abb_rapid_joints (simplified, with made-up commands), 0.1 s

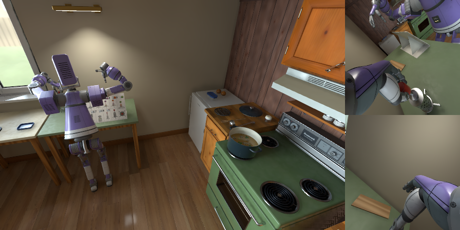R joints 145 87 -63 132 95 -97 45, 358 -307 383, 17 0 -98, 98 0 17, 96, tips 15 -12 123, 21 106 124, 4 106 125, -13 107 122. L joints 124 33 -92 46 131 -99 -92, 576 211 215, 0 -1 -100, 33 94 -1, 21, tips 16 -28 124, 24 -64 126, 5 -65 125, -10 -43 56. Torso joints 425. Base. Camera -1570 -265 1039, 77 -35 -53, -41 -91 2
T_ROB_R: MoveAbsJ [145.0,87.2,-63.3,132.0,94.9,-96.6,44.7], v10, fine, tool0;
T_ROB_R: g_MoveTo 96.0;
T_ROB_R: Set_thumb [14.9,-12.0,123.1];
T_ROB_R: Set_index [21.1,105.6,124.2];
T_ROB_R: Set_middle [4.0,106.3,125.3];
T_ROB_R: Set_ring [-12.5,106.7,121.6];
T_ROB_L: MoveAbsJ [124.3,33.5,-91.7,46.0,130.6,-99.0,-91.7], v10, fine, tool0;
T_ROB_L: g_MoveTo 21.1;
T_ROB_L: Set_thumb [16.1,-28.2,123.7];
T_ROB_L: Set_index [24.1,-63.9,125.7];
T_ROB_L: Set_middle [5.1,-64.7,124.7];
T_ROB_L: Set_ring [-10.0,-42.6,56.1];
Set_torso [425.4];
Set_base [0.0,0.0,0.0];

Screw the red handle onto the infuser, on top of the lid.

T_ROB_R: MoveAbsJ [144.9,87.2,-63.4,132.0,94.8,-96.5,44.7], v10, fine, tool0;
T_ROB_L: MoveAbsJ [124.0,28.9,-92.4,38.7,129.7,-104.7,-99.9], v300, fine, tool0;
T_ROB_L: g_MoveTo 6.3;
T_ROB_L: Set_thumb [15.4,-54.6,114.6];
T_ROB_L: Set_index [21.4,-48.3,120.6];
T_ROB_L: Set_middle [5.3,-53.1,119.9];
T_ROB_L: Set_ring [-9.9,-42.3,56.4];
Set_base [0.0,-0.1,0.0];
